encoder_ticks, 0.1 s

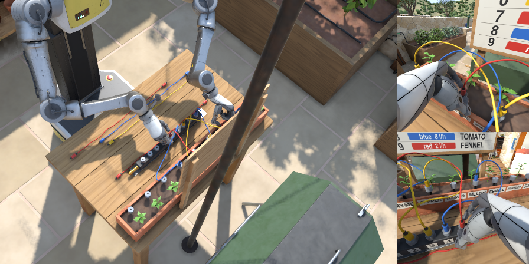R joints 35 29 -59 96 0 -64 117, 685 -49 58, 28 50 -82, 87 -50 -1, 14, tips 16 29 122, 18 72 123, 7 47 80, -11 43 71. L joints 69 39 -94 79 23 -52 151, 831 132 118, 41 -44 -80, -71 -71 3, 14, tips 16 -29 122, 18 -72 124, 7 -47 80, -11 -43 71. Torso joints 789. Base. Camera 1229 -707 1708, -25 41 -88, 72 68 11
2446,2373,1371,3144,2053,1323,3376,14,16,29,122,18,72,123,7,47,80,-11,43,71,2836,2489,975,2951,2307,1461,3764,14,16,-29,122,18,-72,124,7,-47,80,-11,-43,71,789,0,0,2048

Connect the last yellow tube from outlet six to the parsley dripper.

2445,2376,1373,3149,2055,1320,3375,14,17,29,122,18,73,124,7,47,80,-11,43,71,2836,2493,976,2958,2307,1458,3764,14,16,-29,123,17,-72,124,6,-47,80,-11,-43,70,789,0,0,2048
